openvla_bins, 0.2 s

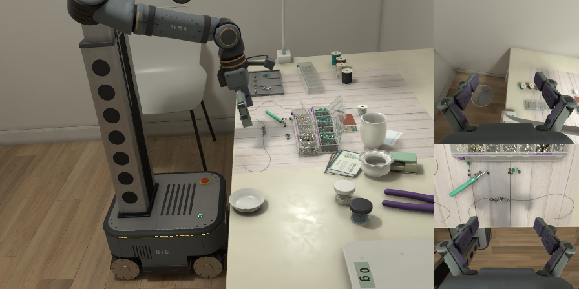R 83 -75 1257, 28 84 46, -8 50 -86, 106. L 303 -653 1639, 88 44 20, 3 36 -93, 106. Camera 624, -9 -86 -49

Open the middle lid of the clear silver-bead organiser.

147 112 147 126 144 117 255 128 128 128 128 128 128 255
